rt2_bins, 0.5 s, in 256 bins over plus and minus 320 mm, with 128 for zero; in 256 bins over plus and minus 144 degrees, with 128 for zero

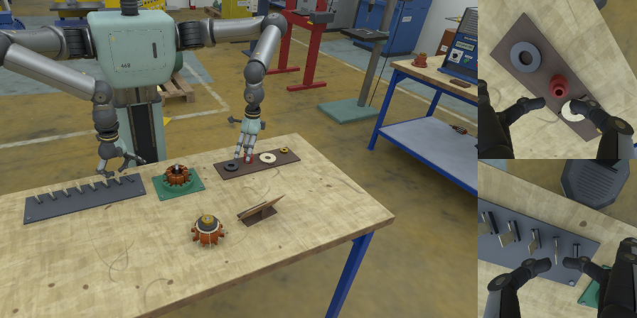R 415 -175 53, 0 -1 -100, -42 91 -1, 15, tips 0 -18 129, 23 99 133, 0 15 130, -23 102 129. L 473 334 76, 1 0 -100, -71 71 -1, 34, tips 0 27 129, 23 -103 129, 0 -25 131, -23 -103 129. Base. Camera 1402 -196 771, -73 38 -57, 43 90 5

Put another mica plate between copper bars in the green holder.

0 128 128 124 128 128 128 253 128 131 128 128 128 128 128 124 128 128 128 128 128 128 128 128 128 128 187 128 128 128 128 128 128 128 128 128 128 128 128 128 128 128
